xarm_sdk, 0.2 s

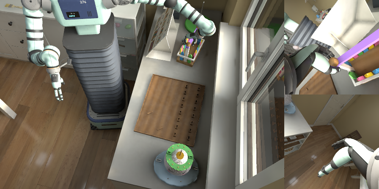R 456 -99 365, 0 0 -100, 100 0 0, 81, tips 13 -10 103, 18 89 104, 3 90 105. L 22 653 205, 0 0 -100, 36 93 0, 36, tips 13 -15 105, 18 -64 106, 3 -64 105. Base. Camera 1137 318 1405, -52 0 -85, 5 100 -3
right.set_servo_cartesian([456.1, -99.5, 364.8, -179.9, 0.1, 90.0])
right.set_gripper_position(850)
right.move_thumb(12.7, -10.4, 103.3)
right.move_index(17.8, 89.0, 104.3)
right.move_middle(3.4, 89.6, 105.3)
left.set_servo_cartesian([22.3, 653.2, 205.5, 180.0, -0.2, 159.0])
left.set_gripper_position(381)
left.move_thumb(12.8, -15.0, 104.8)
left.move_index(18.0, -63.5, 105.7)
left.move_middle(3.2, -63.9, 105.4)
base.move(0.0, 0.0, 0.0)

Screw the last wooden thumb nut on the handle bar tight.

right.set_servo_cartesian([455.7, -99.8, 364.9, -180.0, 0.1, 90.0])
right.move_thumb(12.6, -10.3, 103.3)
left.set_servo_cartesian([22.1, 651.8, 205.6, 180.1, -0.2, 184.0])
left.set_gripper_position(386)
left.move_thumb(12.5, -14.6, 104.8)
left.move_index(18.0, -63.6, 105.7)
left.move_middle(3.2, -64.0, 105.4)
base.move(0.1, 0.0, 0.0)
